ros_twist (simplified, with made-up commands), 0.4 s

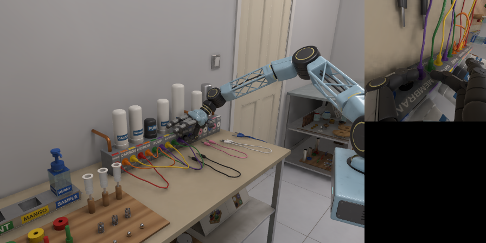R 853 -190 868, 41 61 -68, 18 67 72, 23, tips 0 -26 158, 30 104 172, 0 21 160, -30 101 173. Base. Camera 244 987 1415, 43 -84 -33, -89 -46 0

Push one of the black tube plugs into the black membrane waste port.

twist: {linear: {x: -0.104, y: -0.006, z: 0.106}, angular: {x: -0.54, y: 0.14, z: 0.01}}
gripper: {position: 0.027}
thumb: {thumb_x: 0.000, thumb_y: 0.009, thumb_z: -0.002}
index: {index_x: 0.000, index_y: 0.030, index_z: -0.024}
middle: {middle_x: 0.000, middle_y: -0.003, middle_z: -0.001}
ring: {ring_x: 0.000, ring_y: 0.033, ring_z: -0.026}
cmd_vel: {linear: {x: -0.001, y: 0.000}, angular: {z: 0.000}}
